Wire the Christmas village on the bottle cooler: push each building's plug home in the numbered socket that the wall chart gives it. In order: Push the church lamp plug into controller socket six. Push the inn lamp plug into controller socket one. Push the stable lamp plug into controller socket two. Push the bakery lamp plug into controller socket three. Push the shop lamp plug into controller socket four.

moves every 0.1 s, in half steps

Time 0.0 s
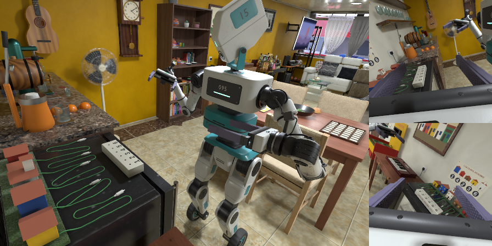C525 R470571531492507400407464505128e514630597 L535571413426507567567515573128e627611411

hold
B500500503
B500500510
B500500520
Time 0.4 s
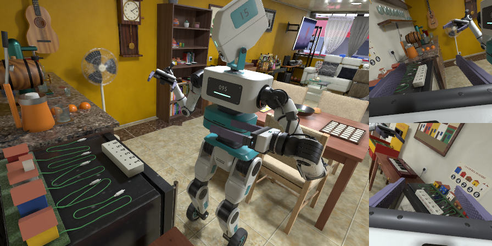C525 R470571529495507400407464503128e513630596 L537571412425507565566515574128e629611411

B500500530
L502500499 B500500539
R499500498 B500500548
L502500499 B500500556
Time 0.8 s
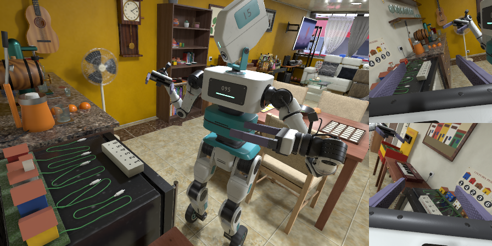C525 R470571515508507401407465490128e505630588 L552571408417507555555515582128e641611418

B500500562
R502500499 B500500567
B500500572
B500500576
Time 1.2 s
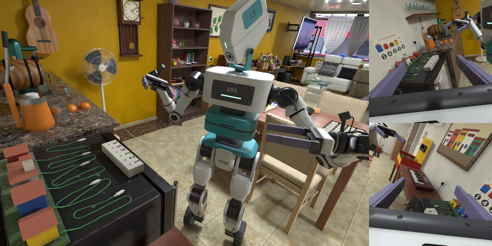C525 R474571492529507404411464471128e493630572 L577571405407507536537515592128e661611434

B500500578
R500500500 B500500578
B500500578
R500500500500500500500 B500500576
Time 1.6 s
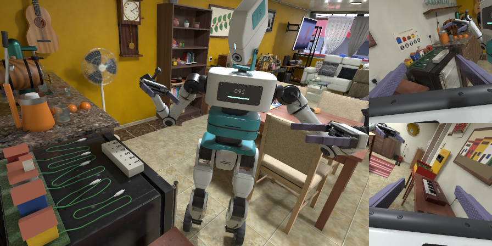C525 R484571468551507414421464450128e484630551 L605571409401507512513515598128e680611457

B500500573
B500500569
B500500563
B500500556
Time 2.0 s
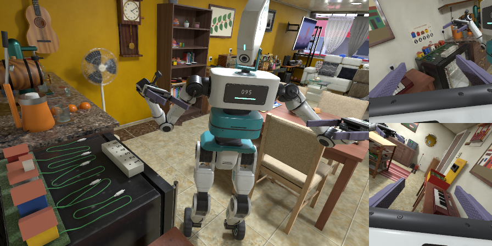C525 R497571450568507427433465435128e480630530 L628571417401507492493515599128e692611480

R498500501 B500500549
B500500541
B500500531
R498500501 B500500521
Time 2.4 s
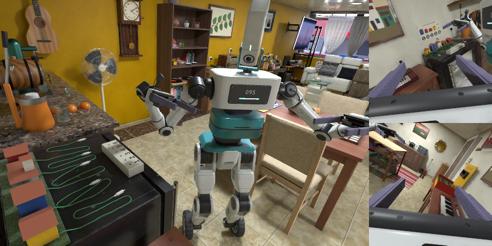C525 R506571442576507435441464428128e479630518 L640571424402507481482515597128e696611496

L497500499 B500500512
R499500503 B502500501
B510500486
B521499470
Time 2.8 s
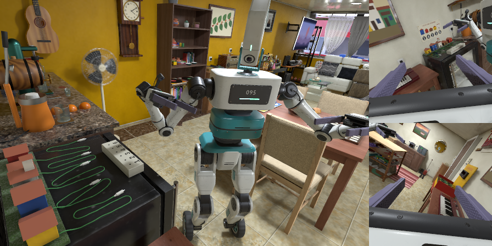C525 R505570441574506433439464429128e480630516 L638571420402507482483515597128e696611494

R498502494 L498502494 B532499456
B540498444
B546498436
R498500501 L497500499 B548497432
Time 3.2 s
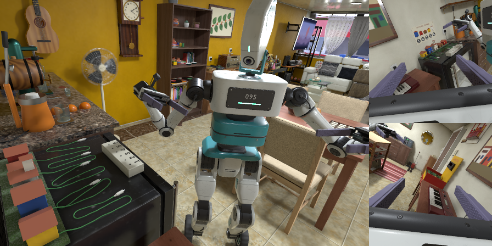C525 R492571436561507421428464441128e481630515 L620571392400507500501515599128e691611458

B547497433
B544497438
B538498447
B529499459
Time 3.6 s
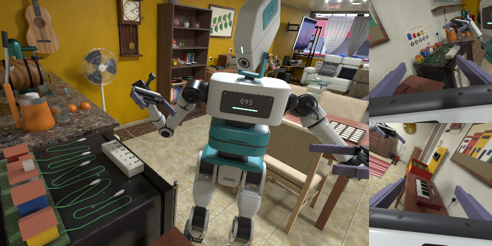C525 R479571434546507412418465455128e482630514 L596572367402507518519515597128e677611418

R503500501 B518499474
L503498503 B507499489
R503498501 L505498502
hold
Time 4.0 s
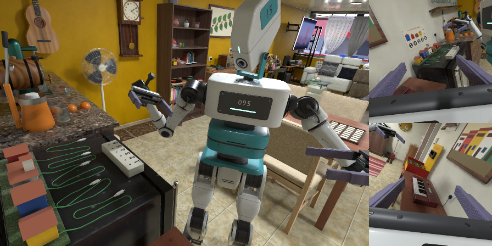C525 R476571435543506410417464457128e482630514 L592571364403507521522515596128e673611408

hold
L497502499
hold
hold
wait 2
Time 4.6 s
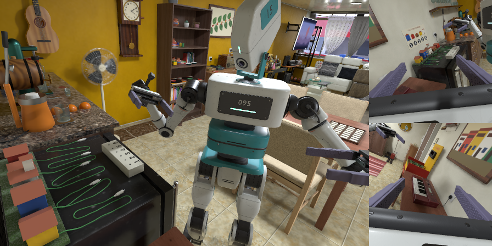C525 R477571434543507410417464457128e482630514 L592571364402507521522515596128e673611409

R501498497
R502496495499498503500
R506492492498496507500
R506488487496494508500
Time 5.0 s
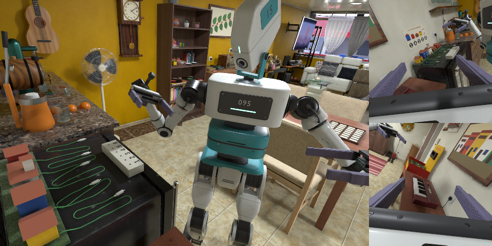C525 R477569433545507411419461456128e480630513 L592571364402507521522515596128e673611409

R509486484495494510500
R513482481494492513500
R516478478493490515500
R517478475491490516500
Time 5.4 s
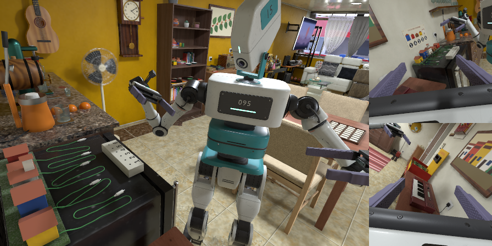C525 R480565428550508414427451453128e473627510 L592571364402507521522515596128e673611409

R521476474491490518500
R526474472490488520500
R529472469489488523500
R531474468489488525500
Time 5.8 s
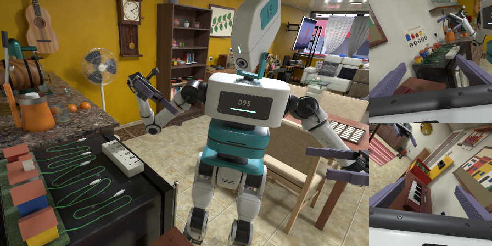C525 R486559422557510418440436451128e464622505 L592571364402507521522515596128e673611409

R536474469490486527500
R538476468489486529500
R540480467489488531500
R542482469490488533500
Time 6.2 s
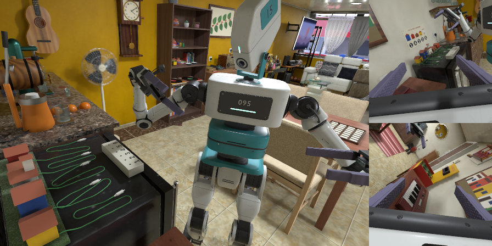C525 R495555415562518423462421451128e452611501 L592571364402507521522515596128e673611409

R542486469488488534500
R540492467489488536500
R538496468490488537500
R534502469490490537500e465420495
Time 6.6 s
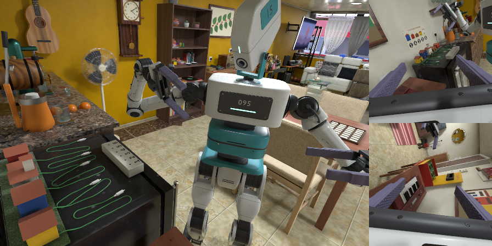C525 R504553407562530427491411456128e441594498 L592571364402507521522515596128e673611409

R528508469490492539500e470422498
R519514470491494541500e476414504
R511518471491496541500e485406511
R501520472491498541500e492408520
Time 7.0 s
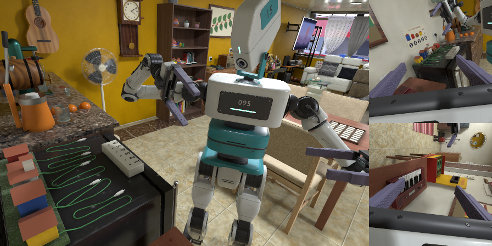C525 R508557401554543427521410462128e436574499 L592571364402507521522515596128e673611409

R484522472491502541500
R469524472493504542500e510404530
R452524472493508542500e519404542
R433518472489512542500e530412551
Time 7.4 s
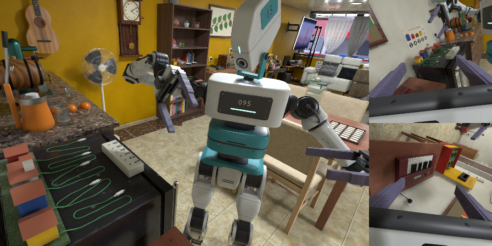C525 R499562394534553422548419466128e438553506 L592571364402507521522515596128e673611409

R416512476488516538500e536426555
R406506477485520530500e539442552
R402498479483522525500e537456547
R402496485482520521500e534470545
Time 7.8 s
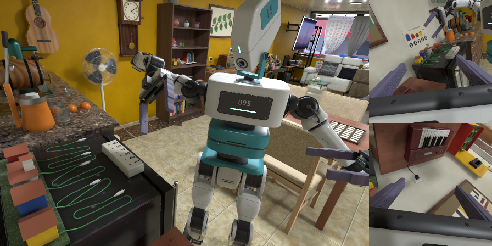C525 R478563389511548413561427468128e446540517 L592572364402507521522515596128e673611409

R406496490479518518500e529486543
R413496498477516514500
R422498506479512512500
R427498510480508515500
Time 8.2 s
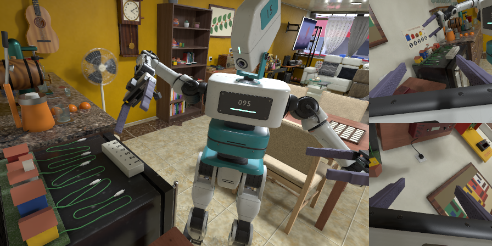C525 R460562389498533406566429474128e452538526 L592571364402507521522515596128e673611409

R431494515479502526500e524502532
R438484517479494545500e525498530
R452474514480484566500e522492520
R468470511486476583500e517486511
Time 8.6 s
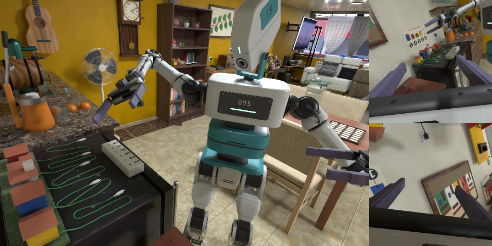C525 R447558392497516401590458490128e457537533 L592571364402507521522515596128e673611409

R484476510492472596500e513478502
R497486510496466605500
R505498509500460610500
R511516513505458608500
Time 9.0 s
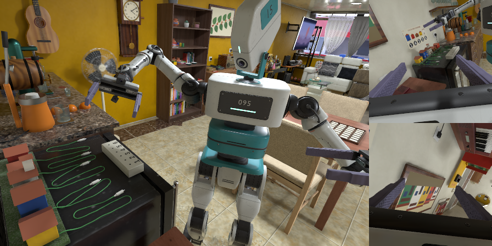C525 R447556395513517402591537518128e459532532 L592571364402507521522515596128e673611409

R511532520508454605500e506466481
R507544527512450602500e507464477
R499556534516450596500e505466477
R491564543520448588500e505468477
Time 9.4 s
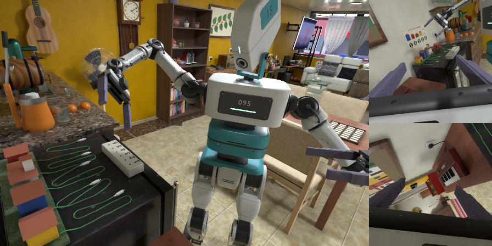C525 R448567401527542413528583549128e461525527 L592571364402507521522515596128e673611409

R482568553523446581500e504470475
R473566558525446574500e502474474
R465560565527448567500e502476476
R458554569529450560500e502476476
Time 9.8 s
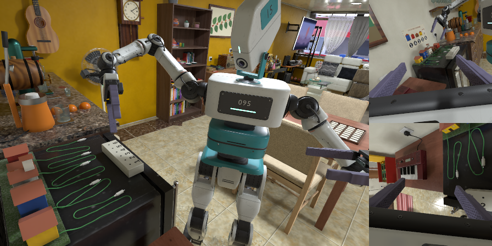C525 R441581415527572436460569561128e461519522 L592571364402507521522515596128e673611409

R454546571530452551500e502478474
R452538571532456544500
R451528572532458538500
R452518569532462531500
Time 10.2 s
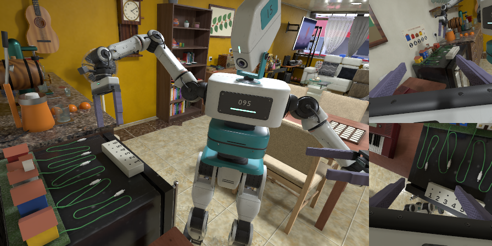C525 R431588431517591463423535553128e462515517 L592571364402507521522515596128e673611409

R455514566531466528500
R459506558529470524500
R461500553525474519500
R466498548524478515500
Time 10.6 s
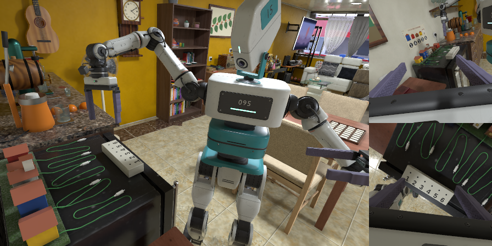C525 R421589444507599486408512538128e462512513 L592571364402507521522515596128e673611409

R471496539521482512500e498496488
R477494531516486509500
R481496525513488506500
R487496519510492505500
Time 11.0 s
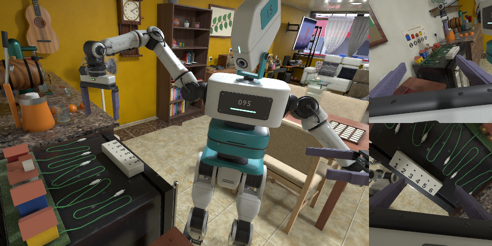C525 R417588450501600498404502529128e462511510 L592571364402507521522515596128e673611409

R493498511508496504500
R497498503
R498500501500500500500
R500500500
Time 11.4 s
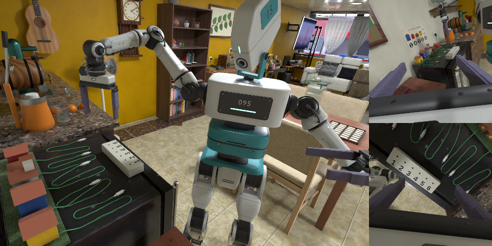C525 R416588451500600500404500528128e462510509 L592571364402507521522515596128e673611409

hold
R499500498500500500460
R484508491500506500460e483514493
R466518480500516500460e463528483
R450540471500526500460e454532465
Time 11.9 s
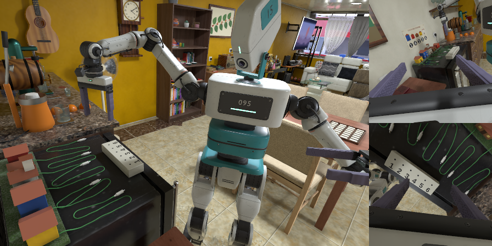C525 R412589449500600500406500533096e458513508 L592571364402507521522515596128e673611409

R442560467502532499460
R447578468502534499460
R455588473500532500464
R466596480498528501500
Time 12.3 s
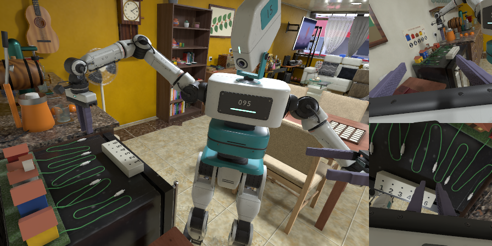C525 R401606442502600502417500555021e448521496 L592572364402507521522515596128e673611409

R473598484499526503500
R481590487499520503500
R487578492498514501500
R492558494498508501500
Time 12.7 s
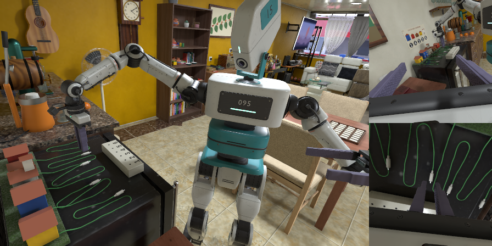C525 R396625440502600501426500568021e442530491 L592571364402507521522515596128e673611409

R497540497
R499520496
R499506498
hold
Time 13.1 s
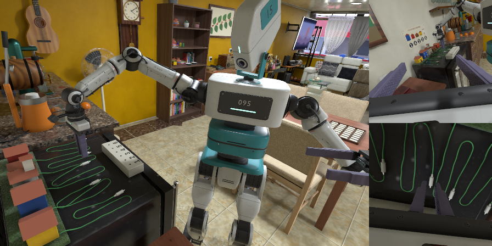C525 R396631439501600501427500569021e441533489 L592571364402507521522515596128e673611409

hold
R500512500504500499500
R498526501507500496500
R498538501509500490500
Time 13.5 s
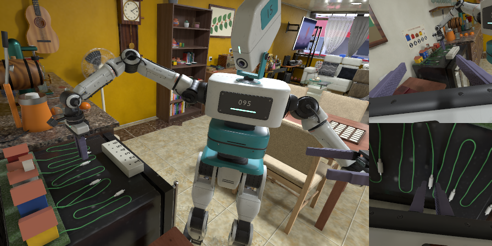C525 R396635439504600505427500569021e440535487 L592571364402507521522515596128e673611409

R498544501511500488500
R500540500508502491500
R500530500505500496500
R500518500
